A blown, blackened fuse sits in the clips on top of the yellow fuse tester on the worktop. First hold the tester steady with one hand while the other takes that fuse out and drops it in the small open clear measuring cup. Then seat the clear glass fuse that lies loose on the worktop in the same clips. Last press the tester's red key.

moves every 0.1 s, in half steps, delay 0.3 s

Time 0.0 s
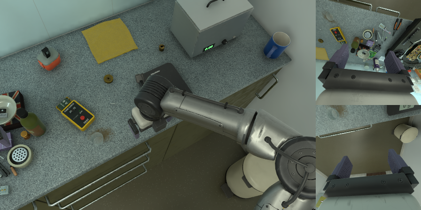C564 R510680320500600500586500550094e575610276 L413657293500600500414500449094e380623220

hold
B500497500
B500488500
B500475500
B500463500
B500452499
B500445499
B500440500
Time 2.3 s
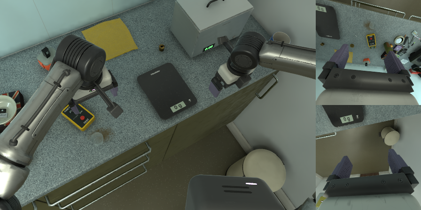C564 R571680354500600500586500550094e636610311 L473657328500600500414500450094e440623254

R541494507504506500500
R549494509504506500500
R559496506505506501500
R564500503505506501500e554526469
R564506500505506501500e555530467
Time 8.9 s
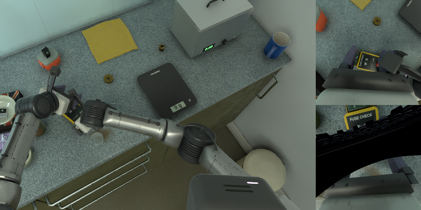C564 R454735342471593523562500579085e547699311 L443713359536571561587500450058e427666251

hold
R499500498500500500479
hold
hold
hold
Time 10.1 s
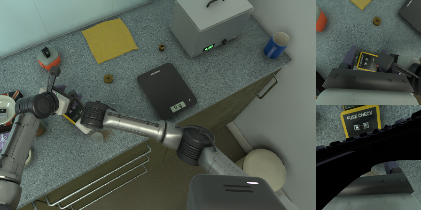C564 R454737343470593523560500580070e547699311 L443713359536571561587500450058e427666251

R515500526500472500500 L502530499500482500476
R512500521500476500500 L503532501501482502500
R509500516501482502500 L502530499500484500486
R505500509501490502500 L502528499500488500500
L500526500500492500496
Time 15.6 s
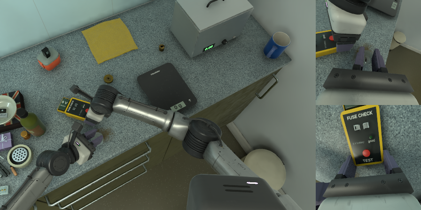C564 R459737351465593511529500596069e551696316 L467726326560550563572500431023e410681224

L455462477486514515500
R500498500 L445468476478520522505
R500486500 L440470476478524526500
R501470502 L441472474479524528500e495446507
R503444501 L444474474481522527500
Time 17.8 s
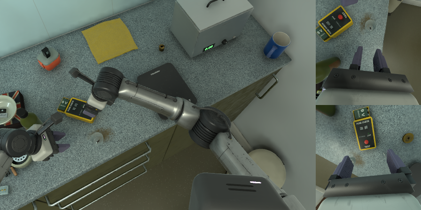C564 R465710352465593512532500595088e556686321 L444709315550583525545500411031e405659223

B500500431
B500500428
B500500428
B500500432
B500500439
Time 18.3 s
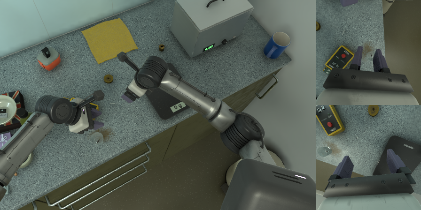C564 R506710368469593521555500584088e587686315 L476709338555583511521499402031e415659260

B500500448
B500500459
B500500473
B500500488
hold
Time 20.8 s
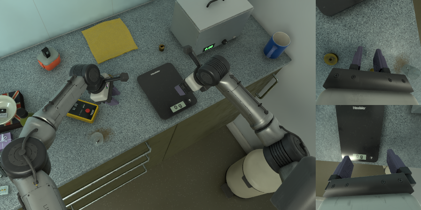C564 R546710373475593527573500568088e612686302 L480730363547588497494500400031e434668289

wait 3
L500512500500500500493
L502524499500500500486
L502530499500498500500
L502528499500498500484
L500522500
L500516500
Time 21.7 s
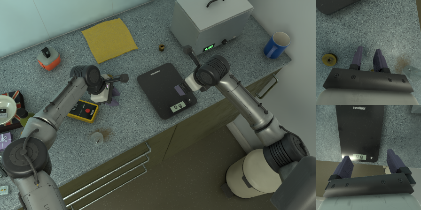C564 R546710373475593527573500568088e612686302 L480733363547588497495500400030e435671289

L500508500
hold
hold
L500500500500500500486
hold
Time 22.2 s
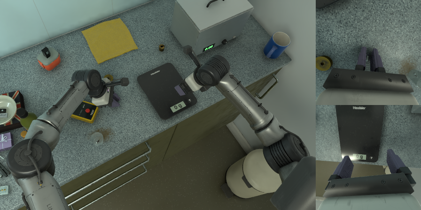C564 R546710373475593527573500568088e612686302 L480737363547588498495500400015e436673289

hold
hold
hold
hold
hold
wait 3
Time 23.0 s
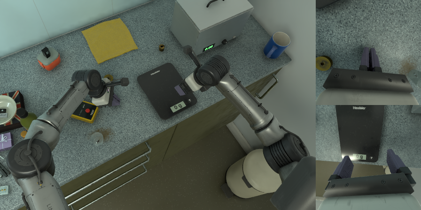C564 R546710373475593527573500568088e612686302 L480737363547588498495500400004e436673289

L500490500
L499480498500502500500
L495474499500510500500
L491470496500518500500
L484460493500530500500
L476452491500542500500
L471456489500552500500
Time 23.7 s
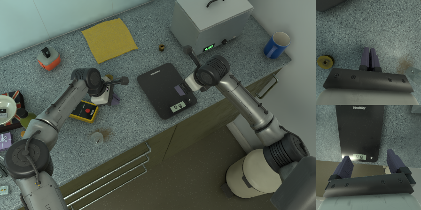C564 R546710373475593527573500568088e612686302 L479733363547588495490500400004e435670289

L465464488500558500500e520480514
L462476485498560501500e525482520
L460482486498560501500
L460492486498560501500
L456494488500562500500
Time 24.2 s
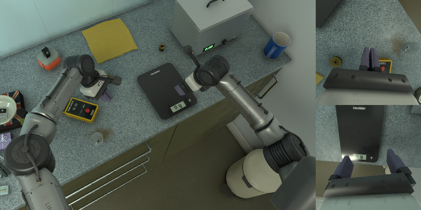C564 R546710373475593527573500568088e612686302 L471722360540588476448501415004e438665292

L456498488500562500500
L455500489501560502500
L455504489501560502500
L453504490498562501500e510490506
L451506491498562501500
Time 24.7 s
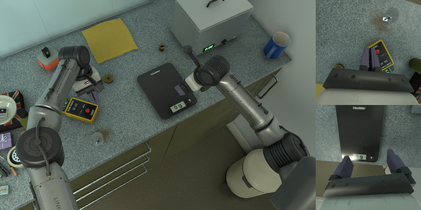C564 R546710373475593527573500568088e612687302 L460720356521588458410501457004e444665296

L450510494501560502500
L452520493500554500500
L457530492500544500500
L472532495500526500500
L488528500500512500500
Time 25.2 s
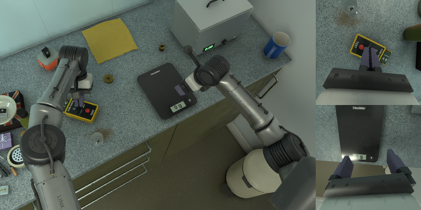C564 R546710373475593527573500568088e612687302 L448722354497588453400500507004e444663296

L498518501
hold
hold
hold
hold
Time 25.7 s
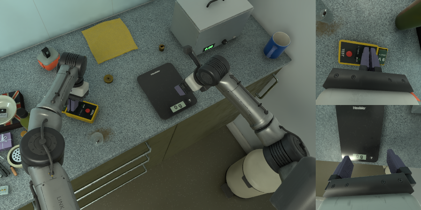C564 R546710373475593527573500568088e612687302 L442729353486588455404500529004e443667295

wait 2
L500502500
L500506500
L499510498
L499508498
L500504500
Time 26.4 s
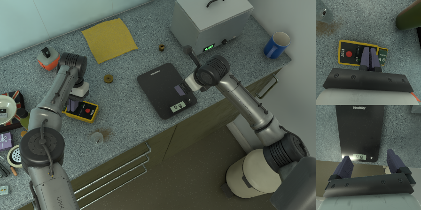C564 R546710373475593527573500568088e612687302 L442729353486588455404500529004e443667295

L503502501
hold
L503500498
hold
L502502499
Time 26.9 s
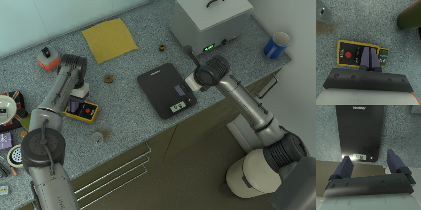C564 R546710373475593527573500568088e612687302 L442730353486588455404500529004e443667295

L500506500
L498508501
hold
hold
L501500502
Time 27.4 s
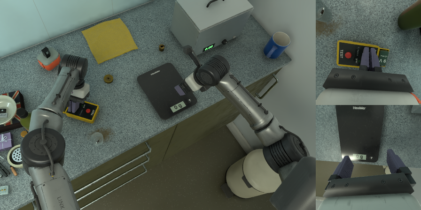C564 R546710373475593527573500568088e612687302 L442731352486588455404500529004e443668295

L501500502501500502510
hold
L500500500
hold
hold
hold
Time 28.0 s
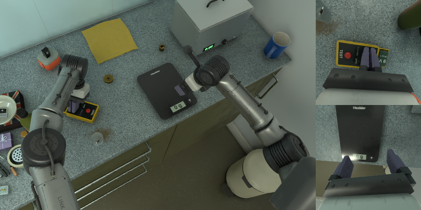C564 R546710373475593527573500568088e612687302 L442731353486588455404500529004e444668295

hold
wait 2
L500490500
L503482498500500500495
L519482494
L536486486499500498487e487480494
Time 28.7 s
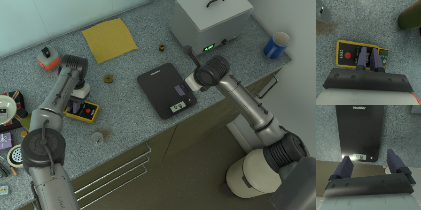C564 R546710373475593527573500568088e612687302 L442730352486588455404500529014e443667295

L547490482
L547496482
L534508487500500500500
L517516493
L506516499
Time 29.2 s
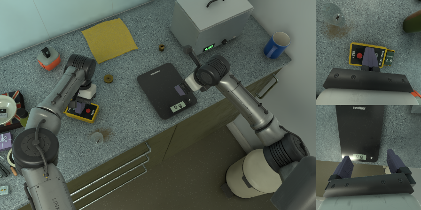C564 R546710373475593527573500568088e612686302 L450727350486588455404500529000e440664294

L503512501
L500510500
L499508498
hold
hold
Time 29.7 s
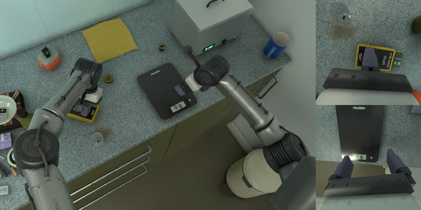C564 R546710373475593527573500568088e612686302 L453731348486588455404500529000e440666294

hold
L500490500500500500510
L500474500500500500533
L502450508
L505430518500500500540
L507418524500500500540
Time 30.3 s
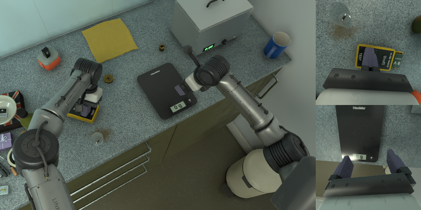C564 R546710373475593527573500568088e612686302 L454729348486588455404500529000e440665293

L508422523500500500540e520458514
L507442517500500500540
L504466511500500500540
L500486504500500500540
L500496500500500500540
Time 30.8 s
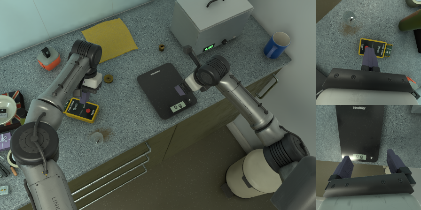C564 R546710373475593527573500568088e612686302 L455710353486588455404500529002e442657295

L500500500500500500540
L500500500500500500536
hold
hold
hold
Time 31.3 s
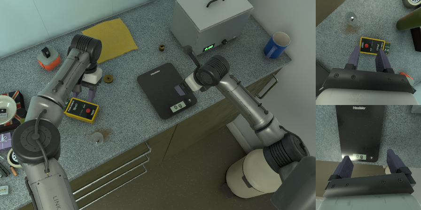C564 R546710373475593527573500568088e612686302 L455707354487588455404500529047e444654296

hold
hold
hold
hold
hold
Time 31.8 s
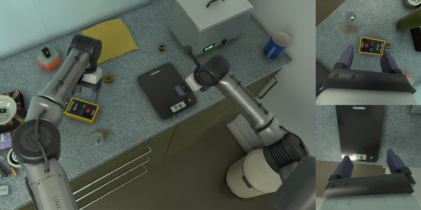C564 R546710373475593527573500568088e612686302 L455707354487588455404500529070e444654296

hold
hold
hold
hold
hold
